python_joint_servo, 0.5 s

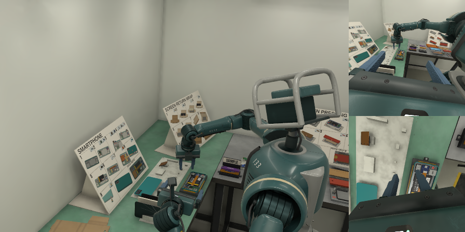R joints 84 61 -94 101 -107 89 107, 467 -366 70, 6 -24 -97, -91 -41 5, 45. L joints 11 31 4 128 -69 76 -47, 346 109 255, 5 -99 -10, -99 -4 -10, 110. Torso joints 378. Base. Camera 67 1150 936, 28 -89 -36, -94 -32 6
right.servo_j([1.472, 1.071, -1.637, 1.765, -1.876, 1.546, 1.865])
right.gripper.move(0.045)
left.servo_j([0.199, 0.539, 0.062, 2.236, -1.210, 1.329, -0.823])
left.gripper.move(0.110)
torso.move(0.378)
base.move(0.000, 0.000, 0.000)

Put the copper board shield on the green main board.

right.servo_j([1.505, 1.024, -1.659, 1.540, -1.810, 1.428, 1.319])
left.servo_j([0.198, 0.538, 0.062, 2.235, -1.210, 1.330, -0.825])
base.move(0.000, 0.000, 0.001)
